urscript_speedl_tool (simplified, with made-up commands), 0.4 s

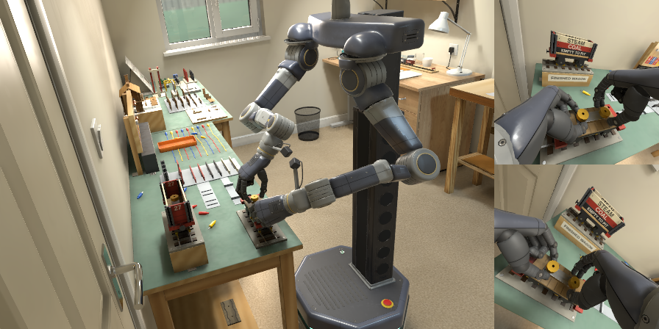R -46 623 1058, 0 100 0, -94 0 -33, 30, tips 15 24 124, 24 69 125, 6 70 126, -10 40 65, -22 40 59. L -29 638 995, -25 63 74, 95 2 31, 9, tips 20 -29 124, 18 -62 124, 6 -43 72, -10 -41 64, -22 -39 58. Base. Camera 719, -5 43 90, 99 11 0

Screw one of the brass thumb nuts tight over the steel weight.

right: speedl(in_tool([-0.004, 0.002, 0.000, 0.01, -0.01, -1.78]), a=5)
right: rq_move(175)
right: set_thumb([0.000, 0.000, 0.000])
right: set_index([0.000, 0.000, 0.000])
right: set_middle([0.000, 0.000, 0.000])
right: set_ring([0.000, 0.000, 0.000])
right: set_little([0.002, -0.002, 0.003])
left: speedl(in_tool([0.001, 0.000, 0.001, 0.00, 0.00, 0.00]), a=5)
left: rq_move(218)
left: set_thumb([0.000, 0.000, 0.000])
left: set_index([0.000, 0.000, 0.000])
left: set_middle([0.000, 0.000, 0.000])
left: set_ring([0.000, 0.000, 0.000])
left: set_little([0.000, 0.000, 0.000])
set_base([0.000, 0.000, 0.000])
